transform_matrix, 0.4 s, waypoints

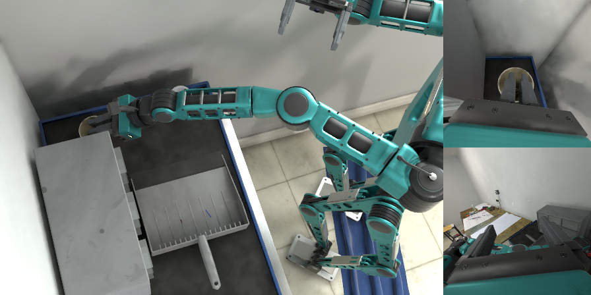R 395 125 475, -15 98 -9, 99 15 -6, 94. L 760 371 94, 69 41 -59, 51 -86 0, 13. Camera 360 765 1373, 8 -36 -93, -89 -45 10
right matrix: 0.047 0.987 -0.153 0.395 0.099 0.148 0.984 0.125 0.994 -0.061 -0.091 0.475; gripper: 0.094
left matrix: 0.508 0.509 0.695 0.760 0.302 -0.861 0.410 0.371 0.807 0.001 -0.591 0.094; gripper: 0.013

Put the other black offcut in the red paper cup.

left matrix: 0.510 0.505 0.696 0.759 0.299 -0.863 0.407 0.368 0.807 0.001 -0.591 0.120; gripper: 0.036
